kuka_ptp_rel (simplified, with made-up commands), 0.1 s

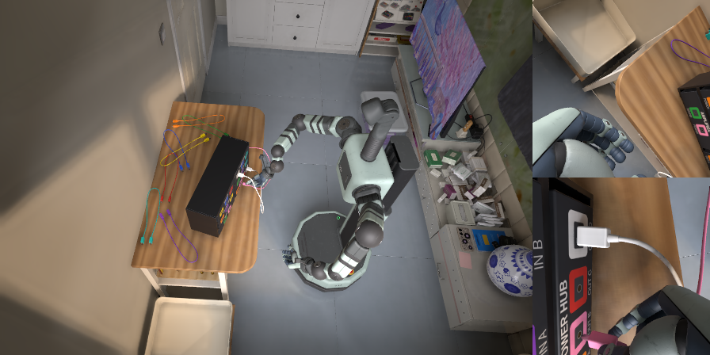R joints 51 42 110 105 46 53 97, 555 -145 47, 93 27 -24, -19 -20 -96, 1, tips 12 29 105, 13 50 106, 6 37 54, -8 35 48. L joints 155 38 -41 120 -43 -22 52, 416 306 219, 28 -94 -19, -43 -30 86, 24, tips 12 -21 104, 18 -58 106, 3 -57 105, -10 -58 102. Torso joints 715. Base. Camera 637 867 1658, -10 -54 -83, -99 9 5

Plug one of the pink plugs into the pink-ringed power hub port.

R: PTP_REL {A1 0.48, A2 -0.04, A3 0.77, A4 -0.60, A5 2.49, A6 -1.67, A7 1.04}
R: GRIP(0.0)
L: GRIP(23.5)
